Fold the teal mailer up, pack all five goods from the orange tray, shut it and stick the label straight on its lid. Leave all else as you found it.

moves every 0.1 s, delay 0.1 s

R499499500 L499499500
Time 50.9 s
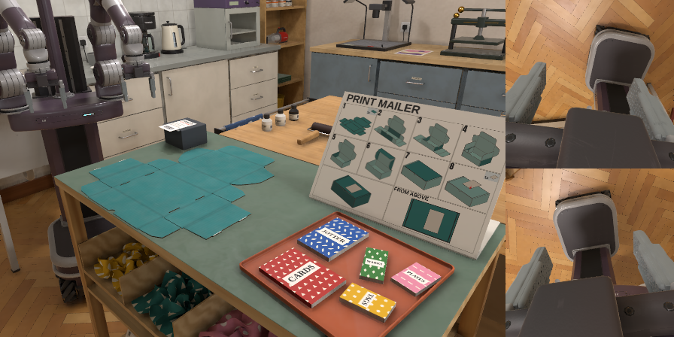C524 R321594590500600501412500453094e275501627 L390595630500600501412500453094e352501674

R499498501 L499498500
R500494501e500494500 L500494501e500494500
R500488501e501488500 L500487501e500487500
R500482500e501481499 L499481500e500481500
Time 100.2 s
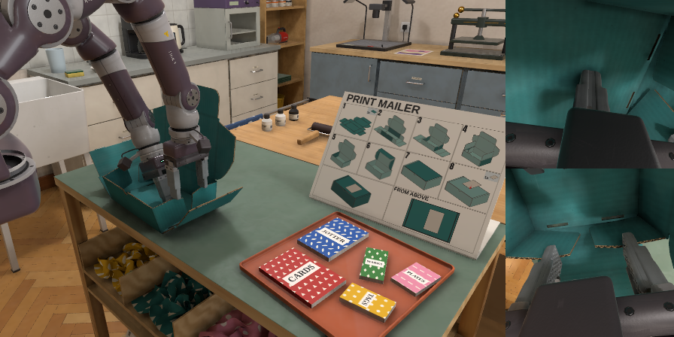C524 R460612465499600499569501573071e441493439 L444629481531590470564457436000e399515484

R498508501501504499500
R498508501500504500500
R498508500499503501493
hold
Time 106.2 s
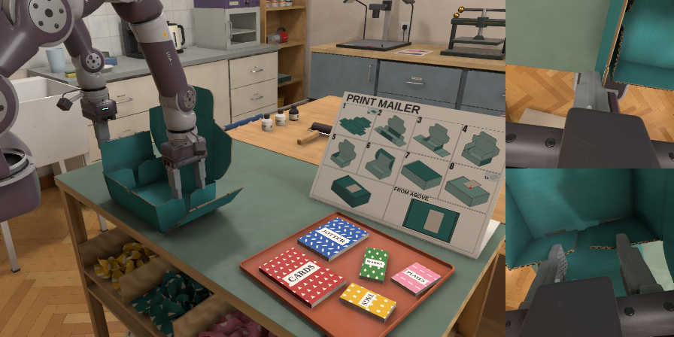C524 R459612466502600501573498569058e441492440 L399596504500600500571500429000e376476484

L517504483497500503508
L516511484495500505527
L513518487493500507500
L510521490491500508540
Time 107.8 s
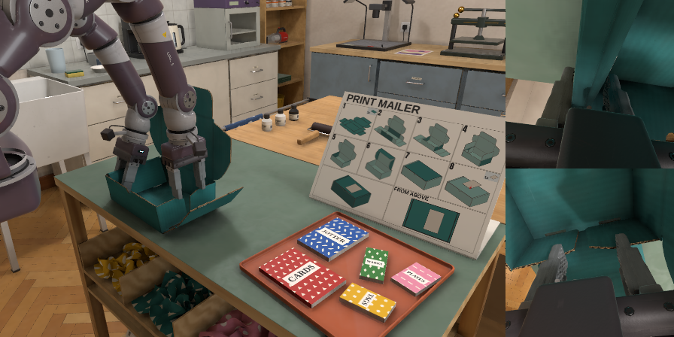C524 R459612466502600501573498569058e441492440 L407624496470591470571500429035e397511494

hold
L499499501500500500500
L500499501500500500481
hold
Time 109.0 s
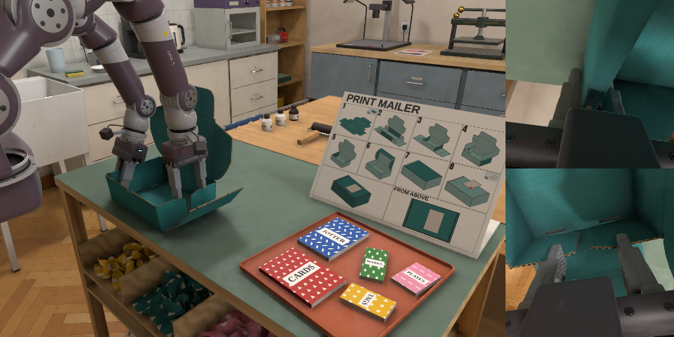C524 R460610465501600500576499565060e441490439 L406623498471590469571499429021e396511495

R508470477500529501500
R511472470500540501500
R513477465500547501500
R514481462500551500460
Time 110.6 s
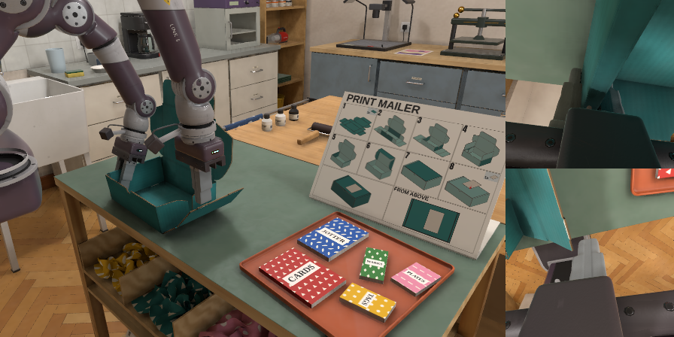C524 R473598428500600500570500429000e449476413 L406623497471590469571499429021e396510495

R500522500502500502500
R499528502503499503500
R495525506504500504500
R490516511504500503500
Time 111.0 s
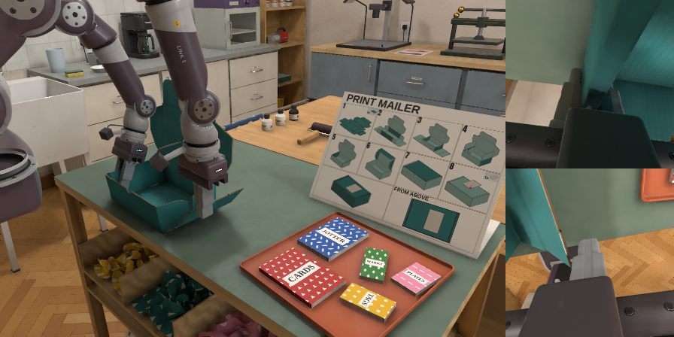C524 R473607428496600503571505429000e454482414 L406623497471591469571499429021e396510495

R484500515503500502500
R480487518501500500500 L498500500
R478480520499500499500
R477479522498500498500
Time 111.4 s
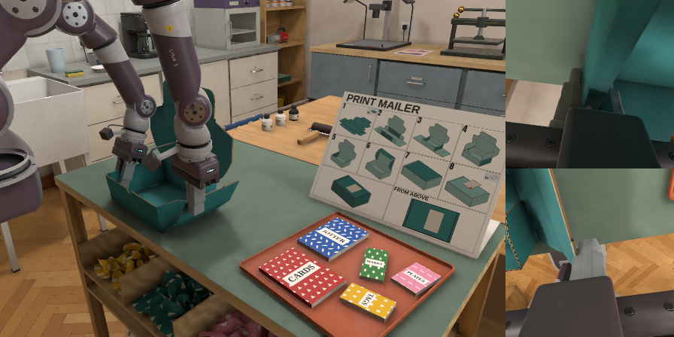C524 R466605436495600505570508429000e450482419 L406623497471591469571499429020e396511495

R478480522497500497500
R480482520497500497500
R484486515497500497500
R489491510498500498500
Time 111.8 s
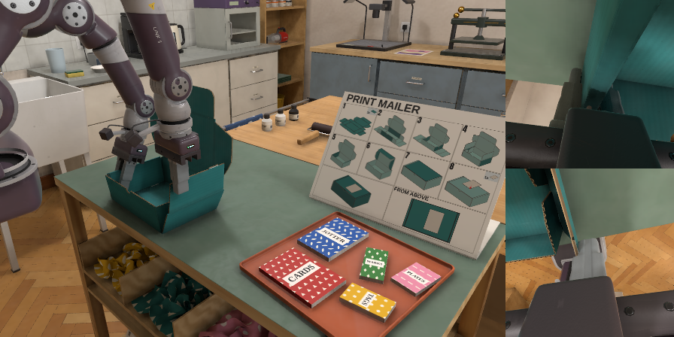C524 R458598444499600501570501429000e440476424 L406623497471591469571499429020e396511495

R494496504
hold
hold
R496498502
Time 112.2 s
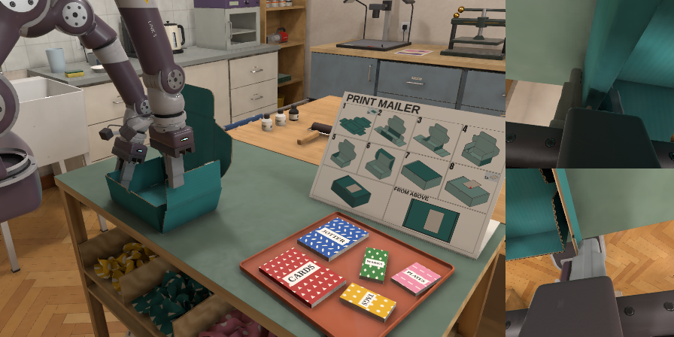C524 R457597445500600500570500429000e438475424 L406623497470591469571499429020e396511495

R492496506
R487496512
R483499516499500501514
R482506517497500503510
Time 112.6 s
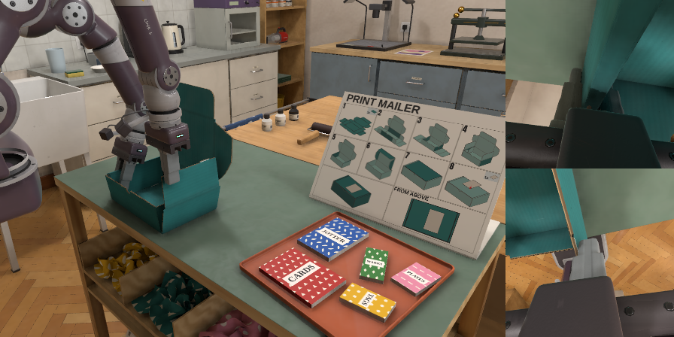C524 R452596450500600499570500429014e435475427 L406623497470591470571499429020e396511495

R484513515495500506522
R488519511492500509500
R491522508491500510540
R494523506490500511524
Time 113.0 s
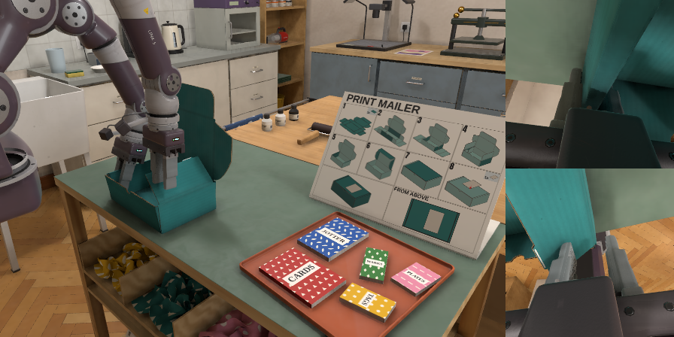C524 R447603455489599488570499429050e436484436 L406623497470591470571499429020e396511495

R496524503490500511514
R498526501490500511500
R500526500491500509500
R501526499493501507500
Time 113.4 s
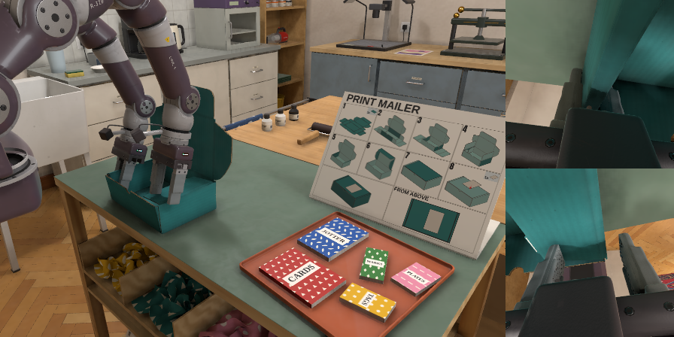C524 R446612456475593475571500429064e441495442 L406623497471591470571499429020e396510495

R501525498496501504488
R501524497 L500501499
R502521497500500500487 L500503498
R502516497 L501507498
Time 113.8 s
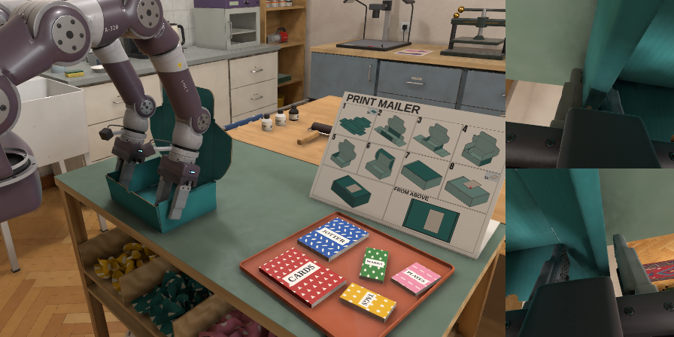C524 R446623456469590470570500429039e446510446 L406623497470591470571499429020e396511494

R502511498500500499494 L502510497500501500515
R502507498 L502510497500501500514
R502505498 L500508499
R503501496 L497503502
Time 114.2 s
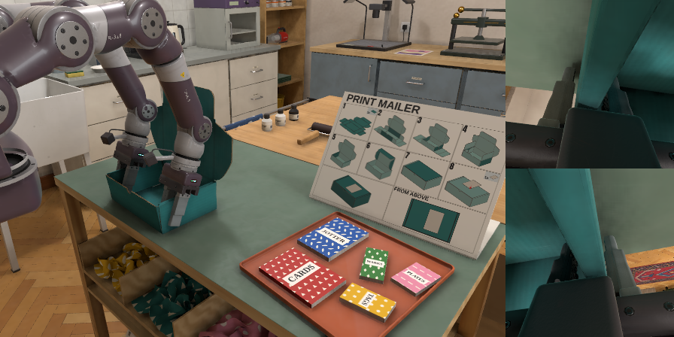C524 R447627455470591470570500429034e446512447 L407626497471591470570499429034e397513494

R503500494500500500496 L495501503500500501496
R504499494 L494501504
R504498494500500501494 L493500504499499501494
R504498494 L493500504
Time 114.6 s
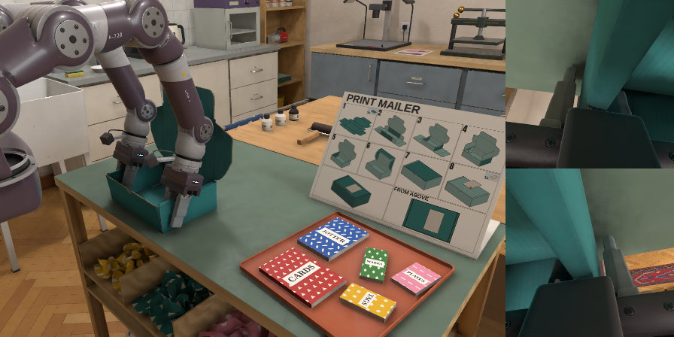C524 R449627454470591471571500429027e447512446 L406626498471591471570500428026e397513495

R504499494499500500490 L493500504499499502490
R503499495 L494500503
L494501503500500502500
R502499495
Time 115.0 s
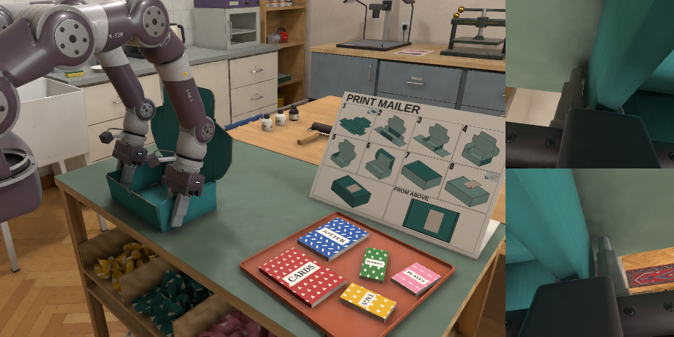C524 R449626453470591471571500429020e448512445 L405626499471591471570499429020e396513495

hold
R502499495499500501506 L495501502500500501506
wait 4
R503499495 L494501503
hold
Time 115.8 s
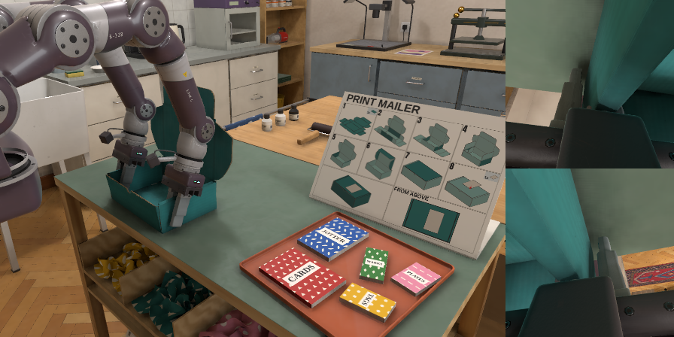C524 R449626453470591470570500429021e448512445 L405626499470591471570500428020e396513495

R504500494 L493502503
R504501494 L493503504
R504504494 L493505504
R503506494 L494508503
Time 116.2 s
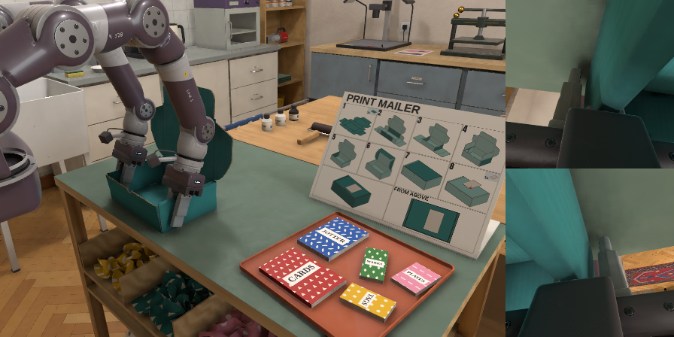C524 R449626453470591470571500429022e448512445 L405626499471591471570500428021e396513496

R503508494 L494510503
R503510494500500500500 L494511502
R502510495 L495511501499500502500
R501510496 L495512500
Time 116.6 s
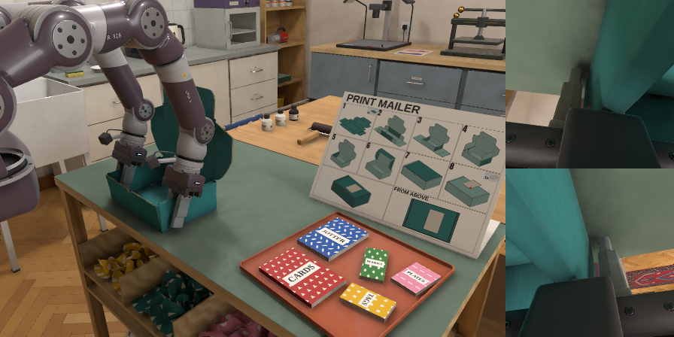C524 R450627453471592472570500429022e448513445 L405627499473592472570499429021e396513496

R499511496 L496512499
R498511497 L496512497
R498510497 L496512497
R497510497 L496512496
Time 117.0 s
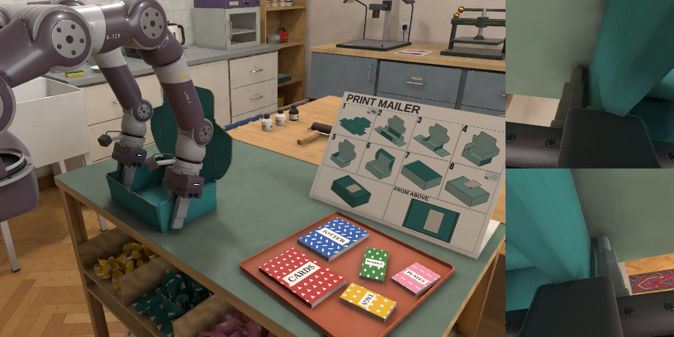C524 R449628454473593474569500428019e448513445 L406628499475593473571498430019e396513496

hold
hold
hold
hold
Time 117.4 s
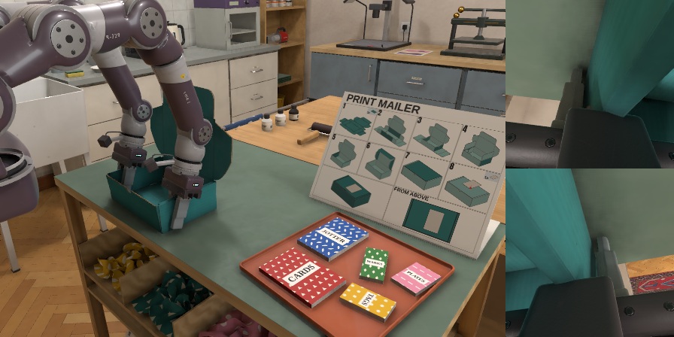C524 R449629454473593475569500428019e448513445 L406628499476593473571499430018e396513496

hold
hold
L495511497
R498509495 L494511497
R498510494
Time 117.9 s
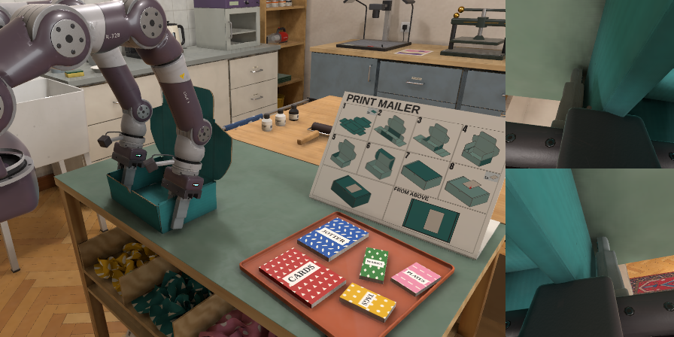C524 R450629454474593475569500428019e448513445 L406628499476593474571499430018e396513496

R498511494 L493512498
R498511494
hold
R498511494
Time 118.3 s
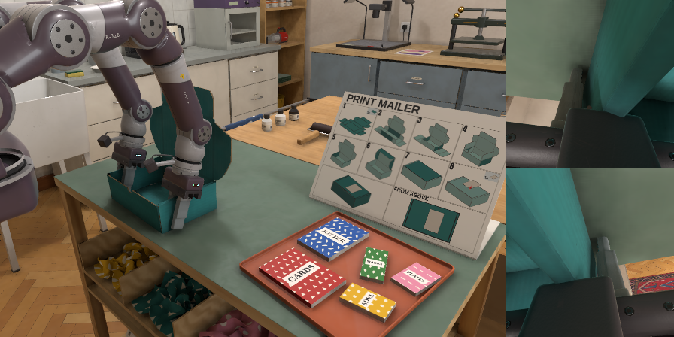C524 R450629454474593475570500428019e448513445 L406628499475593474571499429019e396513496

hold
hold
R498510494 L494510497
R498508494 L494509497
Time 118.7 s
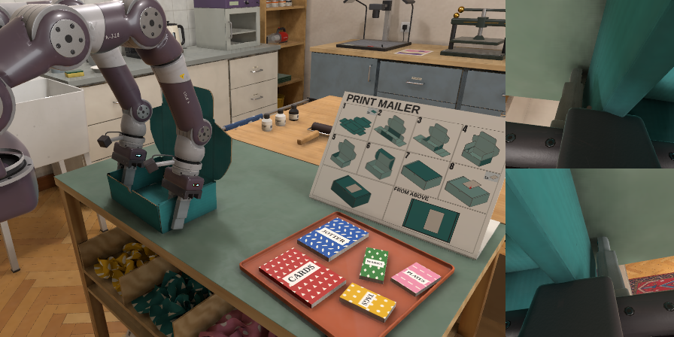C524 R450629454474593475570500428019e448513445 L406628499476593474571499429019e396513496

R497505495 L495505496
R496501496 L496502495
R496498496 L496500495
R496496497 L497498496
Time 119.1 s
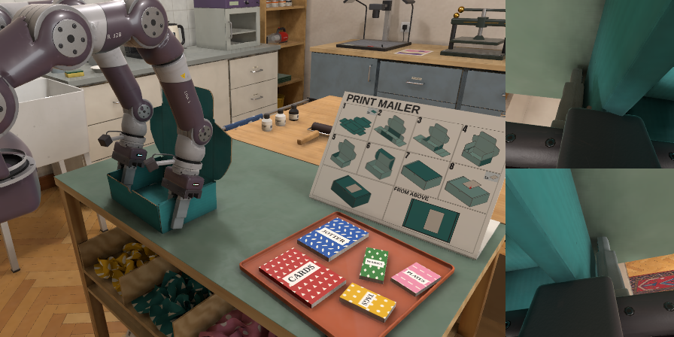C524 R449628454472592474569500428019e448512445 L406627499474593472571499430018e396513495

R497496497 L496498497
R499496497 L495499499
R501497495 L494499501499501502515
R503498494 L493499502
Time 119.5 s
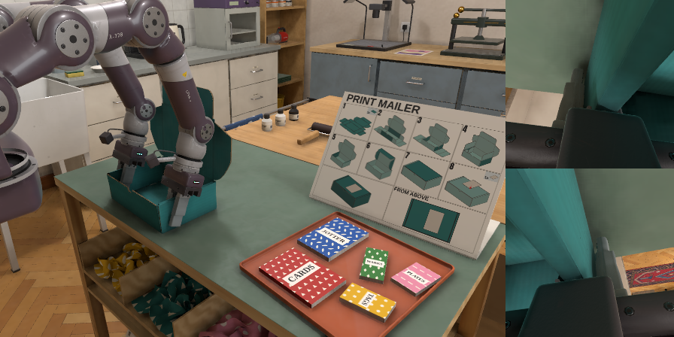C524 R449627454470591470570500429018e447512445 L406626499471591471570500429019e396513495

R503498494 L494500502499500501484
R503498496 L495500502
R503498496
hold
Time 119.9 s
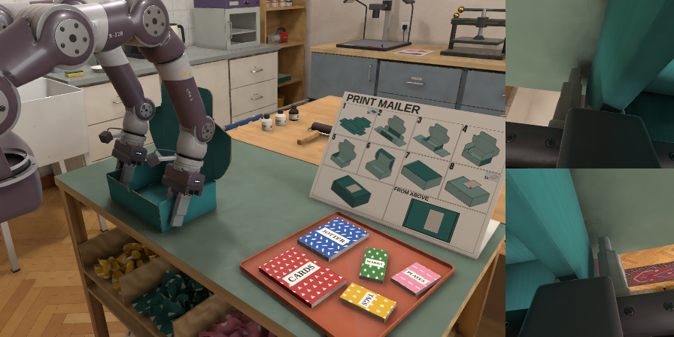C524 R449626453471591470571499429022e448511445 L405626499470591471570500429022e396512496

hold
R504501495 L494501503
R504501494 L494502504499500501505
R504503494 L493504504
R504504494 L493505504
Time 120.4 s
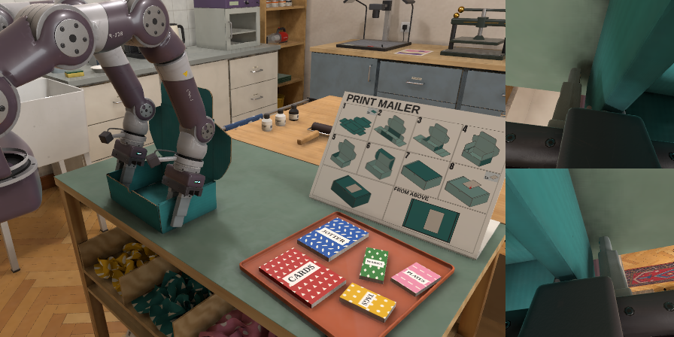C524 R450626453471591470571499429023e448511445 L405626499470591471570500429022e396513495

R504506494 L493508504499500500500
R504508495500500501490 L494510503
R503509495 L494511503
R504510495500501500496 L494511502
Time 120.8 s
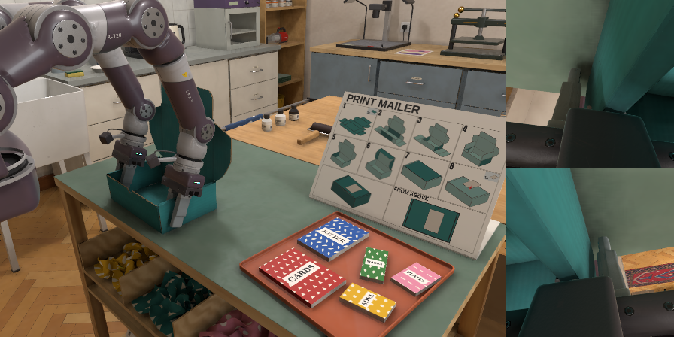C524 R449627453471591470571500429019e448513445 L405627499471591472570500429023e396514496

R503510495 L495511501
R501510496 L495512500
R499510497 L496512499
R498510498 L496512497
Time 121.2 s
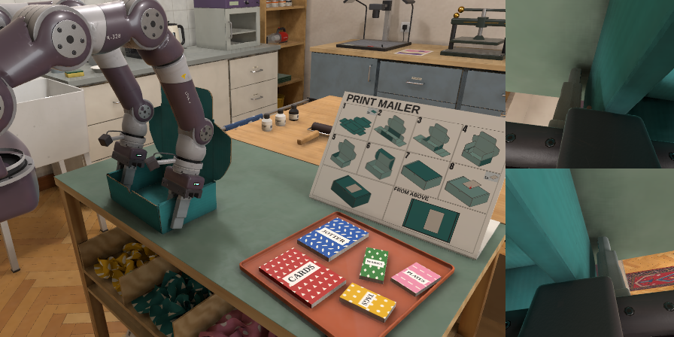C524 R450628453472592472570500429020e448513445 L406627499473592473571500429021e396514496

R498510498497500503507 L496512497
hold
hold
R497509496 L495511496
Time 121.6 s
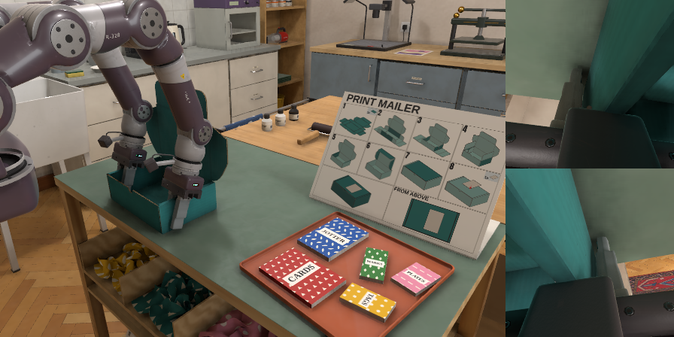C524 R450628454473593474569500428018e448513445 L406628499475593474572500430019e396514496

hold
hold
hold
R498507497497499503500 L495508497497502504500
R498504497499499500500 L496506497499502502500
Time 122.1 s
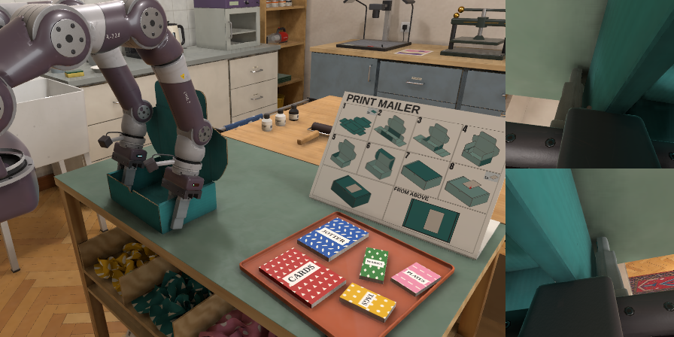C524 R450628454473593474569500428018e448512445 L406628499475593474572500430019e396513495

R498499498503498496500 L496500496503502498500
R498493499507498493515 L497494496507502494515
R499486500510499490507 L498488497510501490507
R499483501511500489500 L500484498511500488500
